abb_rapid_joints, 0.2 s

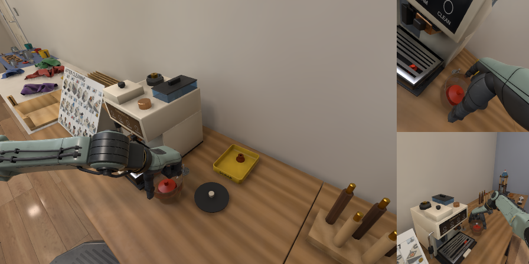R joints 62 -3 97 32 -72 -58, 375 -315 820, 2 0 -100, 99 -15 2, 76, tips 19 -9 149, 20 119 150, 8 53 77, -14 50 69. Torso joints 757. Camera 82 -630 1309, 68 42 -60, 49 -87 -6
MoveAbsJ [62.4,-3.3,96.7,31.9,-71.7,-58.3], vmax, fine, tool0;
g_MoveTo 75.6;
Set_thumb [19.4,-8.7,148.7];
Set_index [19.6,118.9,150.2];
Set_middle [7.8,53.1,77.3];
Set_ring [-13.5,49.9,69.0];
Set_torso [757.3];

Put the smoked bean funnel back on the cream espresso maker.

MoveAbsJ [62.3,-3.3,98.7,31.4,-73.4,-57.0], vmax, fine, tool0;
g_MoveTo 60.4;
Set_thumb [19.4,20.3,152.2];
Set_index [20.6,89.5,153.5];
Set_middle [7.8,53.8,76.1];
Set_ring [-13.5,50.5,67.4];
